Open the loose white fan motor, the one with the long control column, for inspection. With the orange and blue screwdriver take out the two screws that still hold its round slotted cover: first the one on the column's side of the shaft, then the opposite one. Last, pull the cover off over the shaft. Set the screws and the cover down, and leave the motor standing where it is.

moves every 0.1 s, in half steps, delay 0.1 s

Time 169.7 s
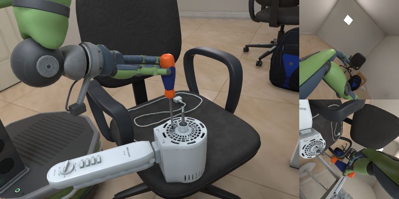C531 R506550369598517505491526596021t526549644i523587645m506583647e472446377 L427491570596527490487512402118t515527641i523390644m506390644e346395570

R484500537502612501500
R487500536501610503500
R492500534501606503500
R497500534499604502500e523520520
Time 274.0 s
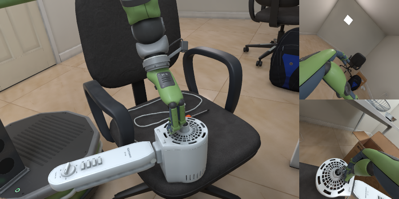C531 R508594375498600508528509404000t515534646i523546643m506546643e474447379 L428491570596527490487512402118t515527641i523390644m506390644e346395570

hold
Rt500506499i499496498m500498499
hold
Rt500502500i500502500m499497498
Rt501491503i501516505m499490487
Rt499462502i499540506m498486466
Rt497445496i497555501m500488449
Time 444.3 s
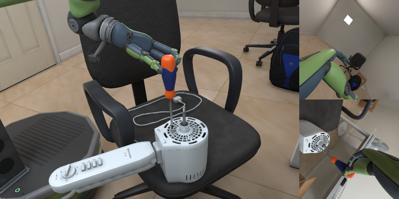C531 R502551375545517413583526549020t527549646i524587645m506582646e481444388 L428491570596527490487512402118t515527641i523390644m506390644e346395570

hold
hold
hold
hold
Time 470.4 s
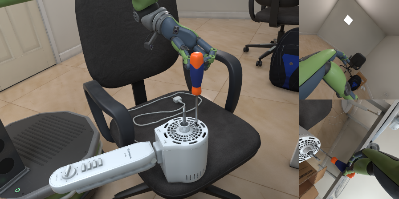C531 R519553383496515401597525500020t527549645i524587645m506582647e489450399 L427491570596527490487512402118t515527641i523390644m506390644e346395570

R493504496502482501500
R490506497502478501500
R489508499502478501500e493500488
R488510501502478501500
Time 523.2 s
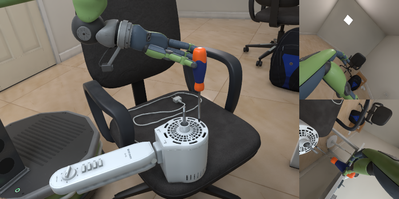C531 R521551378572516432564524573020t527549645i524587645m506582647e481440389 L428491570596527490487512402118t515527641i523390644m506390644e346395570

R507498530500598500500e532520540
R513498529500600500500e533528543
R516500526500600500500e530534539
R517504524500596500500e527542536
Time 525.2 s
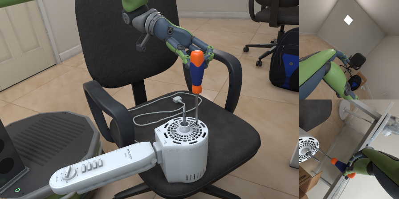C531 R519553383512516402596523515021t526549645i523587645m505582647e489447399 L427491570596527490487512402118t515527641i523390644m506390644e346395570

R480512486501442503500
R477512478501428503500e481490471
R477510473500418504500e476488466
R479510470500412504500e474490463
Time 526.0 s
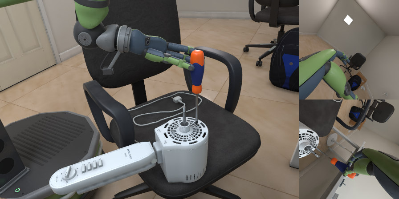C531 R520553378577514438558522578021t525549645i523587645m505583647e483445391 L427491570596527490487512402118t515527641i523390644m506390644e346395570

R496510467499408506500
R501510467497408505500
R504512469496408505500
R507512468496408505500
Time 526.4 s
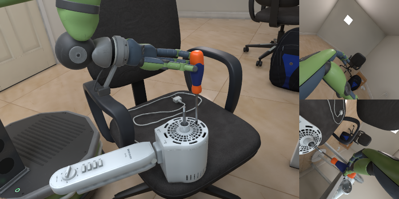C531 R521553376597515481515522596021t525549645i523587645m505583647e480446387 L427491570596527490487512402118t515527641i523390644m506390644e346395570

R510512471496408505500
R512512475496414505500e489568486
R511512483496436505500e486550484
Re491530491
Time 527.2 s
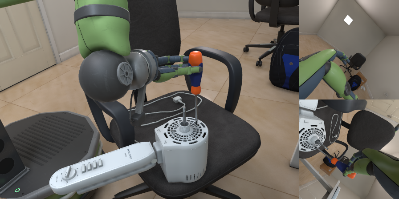C531 R524553374591516537460522589021t525549645i522587645m504582647e478458383 L427491570596527490487512402118t515527641i523390644m506390644e346395570

R497508501496502500500
R498504504496506500500
R499500506496510500500
R499496506496512500500
R497490505496510500500
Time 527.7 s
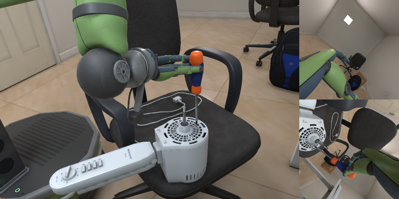C531 R524553374593516534463523590021t526549645i522587645m505582647e478457383 L427491570596527490487512402118t515527641i523390644m506390644e346395570

R498484504497510501500
R494482508497530501500
R487484514498558499500
R481490524498588499500
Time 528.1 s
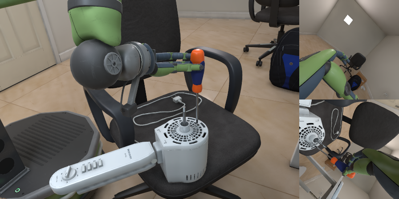C531 R525551374596517523474524593020t527549645i524587645m506582647e479452384 L428491569596527490487512402118t515527641i523390644m506390644e346395570

R479496530500608500500
R481498535502612501500
R482500536502610501500e506466514
R487500536501606503500e510480516
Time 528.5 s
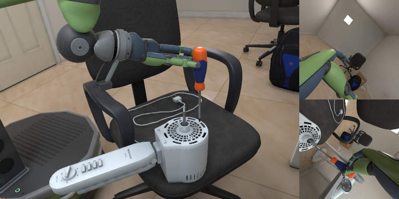C531 R523550376593515468528524593020t527549645i524587645m506582647e479442386 L427491570596527490487512402118t515527641i523390644m506390644e346395570

R492500534501602503500e516494521
R498498532501600503500e524506532
R501498530500598500500e532518540
R506498529500600500500e531524537
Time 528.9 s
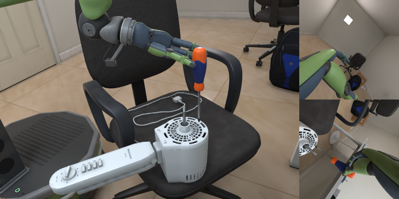C531 R520551378562516423573524564020t527549645i524587645m506582647e481440389 L428491570596527490487512402118t515527641i523390644m506390644e346395570

R511498528500600500500
R516500526500600500500
R518504522500594500500e526544533
R512506517501566498500e519538525
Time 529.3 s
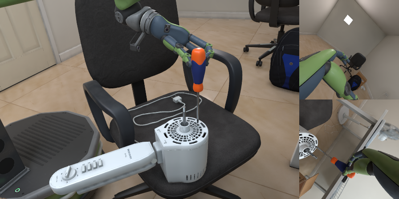C531 R520551381514516402595524517020t527549645i524587645m506582647e486444396 L428491570596527490487512402118t515527641i523390644m506390644e346395570

R505508509501534498500e510524512
R497506501501506498500e502510501
R496504498500494500500
R496504498
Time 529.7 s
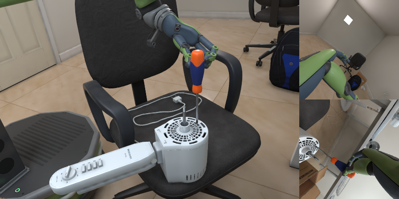C531 R520552383494517402597524498020t527549645i524587645m506582647e489448399 L428491570596527490487512402118t515527641i523390644m506390644e346395570

R498504499
R497502501
hold
hold
R496502500502494501500
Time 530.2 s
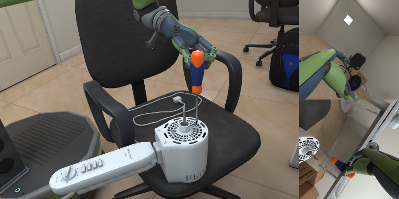C531 R520553383496516401597524500020t527549645i524587645m506582647e488449399 L427491570596527490487512402118t515527641i523390644m506390644e346395570

R494502499502488501500
R492504498502482501500
R490506497500478500500
R489508499500478500500
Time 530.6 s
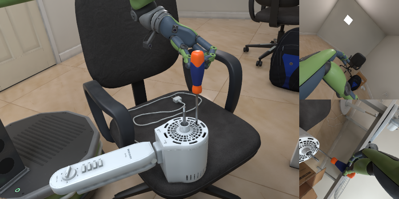C531 R520553383501517401597524505020t527549645i524587645m506582647e488448398 L428491570596527490487512402118t515527641i523390644m506390644e346395570

R488510501502478501500
R487512498502470501500e493502488
R485514495502460501500e489500481
R480514486501442503500e485496477
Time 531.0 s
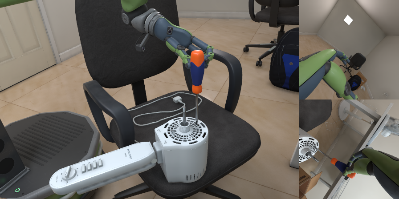C531 R519553383511516402596523515021t526549645i523587645m505582647e488447398 L427491570596527490487512402118t515527641i523390644m506390644e346395570

R477512478501428503500e482488473
R476510473500416504500e476482466
R477510469500412504500e474484463
R480510468500410504500e475490465
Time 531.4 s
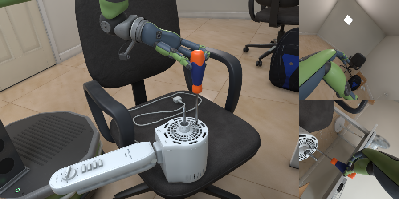C531 R519553381546515412585522548021t525549645i523587645m505583647e485446394 L427492570596527490487512402118t515527641i523390644m506390644e346395570

R484510468499410506500e476494468
R488510465499408506500e476500468
R493510465499408506500
R497510465497408505500
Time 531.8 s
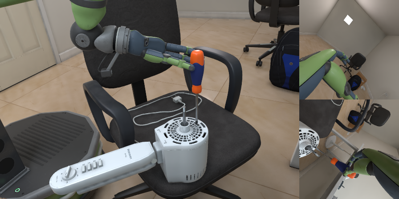C531 R520553378581515443554522581021t525549645i523587645m505583647e481444388 L427491570596527490487512402118t515527641i523390644m506390644e346395570

R501510467497408505500
R504512469497408505500
R506512470496408505500
R511512472496408505500
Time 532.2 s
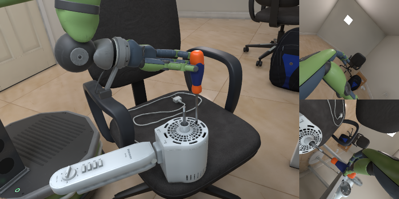C531 R522553375598515487509522597021t525549645i523587645m505583647e479447385 L427491570596527490487512402118t515527641i523390644m506390644e346395570

R512512475496414505500
R511512483496436505500
hold
hold
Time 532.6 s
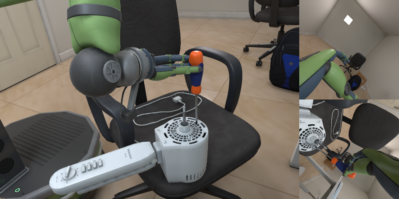C531 R524553374594515531466522591021t525549645i522587645m505582647e478457383 L427491570596527490487512402118t515527641i523390644m506390644e346395570

hold
hold
hold
R497508501496502500500
R498504504496506500500
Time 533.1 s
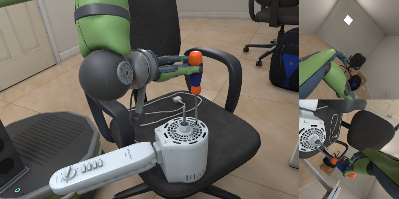C531 R524553374591516537460522589021t525549645i522587645m504582647e478458383 L427491570596527490487512402118t515527641i523390644m506390644e346395570

R499500506496510500500
R499496506496512500500
R499490506496510500500
R497484505497510501500
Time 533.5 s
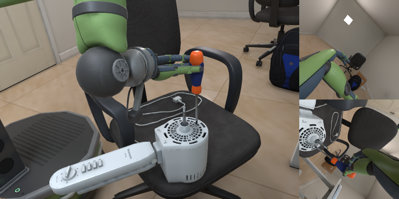C531 R525553374593516532465523591021t526549645i523587645m505582647e478456384 L428491570596527490487512402118t515527641i523390644m506390644e346395570

R494482508497530501500
R487484514498558499500
R482490523498588499500
R479496530500608500500
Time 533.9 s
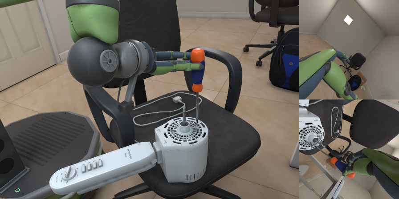C531 R525551374596517523474524593020t527549645i524587645m506582647e479449385 L428491569596527490487512402118t515527641i523390644m506390644e346395570

R481498535502612501500
R482500536502610501500e505466513
R487500536501606503500e508478515
R492500534501602503500
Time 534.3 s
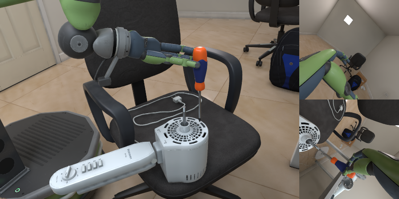C531 R522550376591516461535523591020t527549645i524587645m506582647e480441387 L427491570596527490487512402118t515527641i523390644m506390644e346395570

R498498532501600503500
R503500530500598500500
R506500529500600500500e532524540
R511498528500600500500e530528539
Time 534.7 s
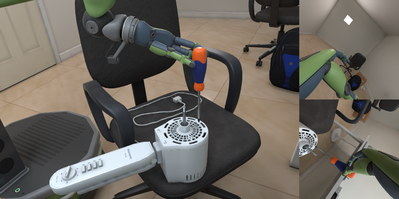C531 R520551379557517419577524559020t527549645i524587645m506582647e483440392 L428491570596527490487512402118t515527641i523390644m506390644e346395570

R515500525500600500500e527536536
R517502524500594500500e527538536
R512506517501566498500
R505506509501534498500
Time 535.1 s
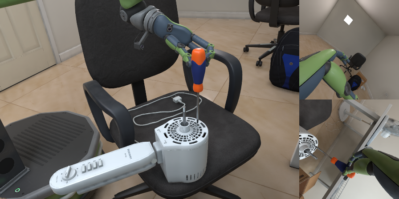C531 R520551381514516402595524517020t527549645i524587645m506582647e488445398 L428491570596527490487512402118t515527641i523390644m506390644e346395570

R497506501501508498500
R496504498501496498500
R496504498500494500500
R498504499
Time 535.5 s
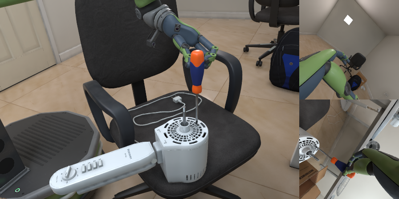C531 R520552383494517402597524498020t527549645i524587645m506582647e489448399 L428491570596527490487512402118t515527641i523390644m506390644e346395570

R498502499500498500500
hold
hold
R494502499500494500500
R491504500500488500500
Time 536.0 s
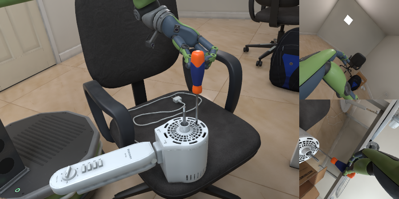C531 R520553383496517402597524500020t527549645i524587645m506582647e489448400 L428491570596527490487512402118t515527641i523390644m506390644e346395570

R489504499500480500500
R489506499500478500500
R489508499502476501500e494504490
R488510501502476501500
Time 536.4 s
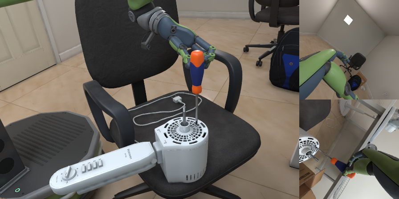C531 R519553383502516401597523506020t527549645i524587645m506582647e489447399 L428491570596527490487512402118t515527641i523390644m506390644e346395570

R487512498502470501500
R483514494501460503500
R480512486501442503500e487492480
R477512478501428503500e481490471
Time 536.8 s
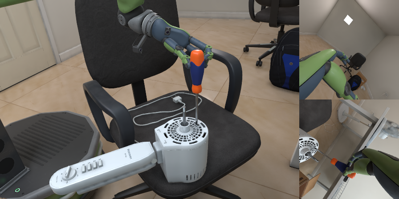C531 R519553383519516403595522522021t525549645i523587645m505582647e488447398 L427492570596527490487512402118t515527641i523390644m506390644e346395570

R478510472500418504500e476486464
R479510470500412504500e474490463
R482510469499410506500e475492465
R484510465500410504500e475498465
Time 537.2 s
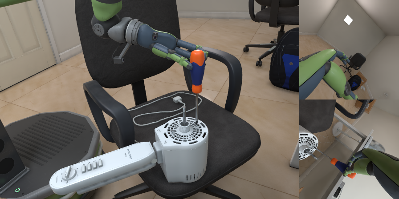C531 R519553381551515415582522553021t525549645i523587645m505583647e485445393 L427491570596527490487512402118t515527641i523390644m506390644e346395570

R488510465499408506500
R491510464499408506500
R496510467497408505500
R501510467497408505500
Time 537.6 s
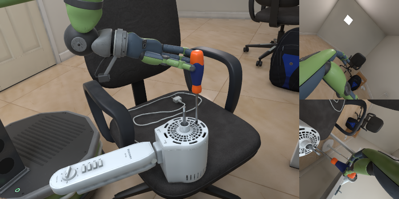C531 R520553377584515448549522585021t525549645i523587645m505583647e481445388 L427491570596527490487512402118t515527641i523390644m506390644e346395570

R505512467497408505500
R507512468496408505500
R512512470496408505500
R514512476496414505500e487564485
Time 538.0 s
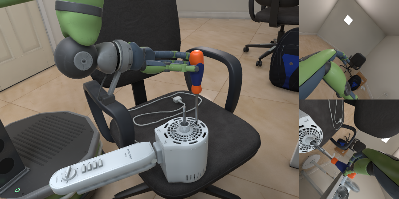C531 R522553375599515499497522597021t525549645i523587645m505582647e480450385 L427491570596527490487512402118t515527641i523390644m506390644e346395570

R511512483496436505500e487552485
R503512490
hold
hold
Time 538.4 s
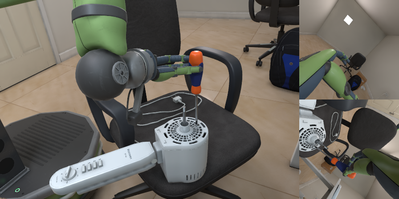C531 R524553374593515534463522590021t525549645i522587645m504582647e478458383 L427491570596527490487512402118t515527641i523390644m506390644e346395570

R496512500495496502500
hold
hold
R497508501496502500500
R498504504496506500500
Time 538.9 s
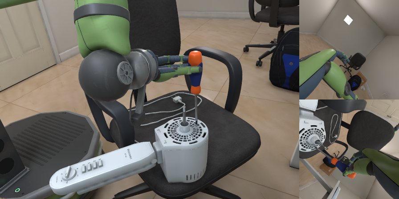C531 R524553373591516538460522589021t525549645i522587645m504582647e478458383 L427491570596527490487512402118t515527641i523390644m506390644e345395569

R500500504496512500500
R499496506496514500500
R500490504
R498484504497510501500
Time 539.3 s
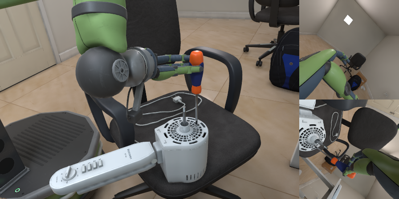C531 R525553374593516532465523591021t526549645i523587645m505582647e478456383 L428491570596527490487512402118t515527641i523390644m506390644e345395569

R494484508497530501500
R487484514500558500500
R481490524500588500500
R478494532500606500500
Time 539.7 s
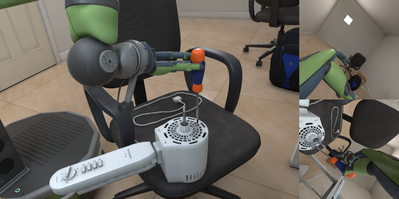C531 R524551374597517518478524595020t527549645i524587645m506582647e479449384 L428491569596527490487512402118t515527641i523390644m506390644e345395570

R481498535500612500500
R482500536499610502500e506464514
R487500536501606503500e510482516
R492500534501602503500e516494521
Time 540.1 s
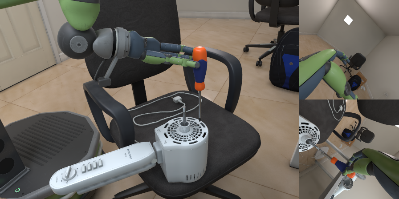C531 R522550376591516461535523591020t527549645i524587645m506582647e479440387 L427491570596527490487512402118t515527641i523390644m506390644e345395570

R498500532502600501500e525508530
R502500532500600500500e533516538
R506498529500600500500e533522541
R511498528500600500500e532528540
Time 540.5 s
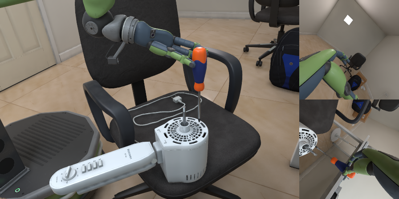C531 R520551379557517419577523559020t527549645i524587645m506582647e482440391 L428491570596527490487512402118t515527641i523390644m506390644e346395570

R516500526500598500500e529534536
R517504524500594500500
R512504517500568500500
R503506508503534499500
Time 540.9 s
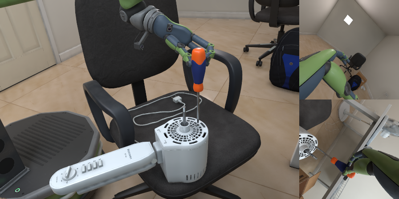C531 R520551382508516402596524512020t527549645i524587645m506582647e487445397 L428491570596527490487512402118t515527641i523390644m506390644e346395570

R497506501501508498500
R495506497501494498500
hold
R498504499
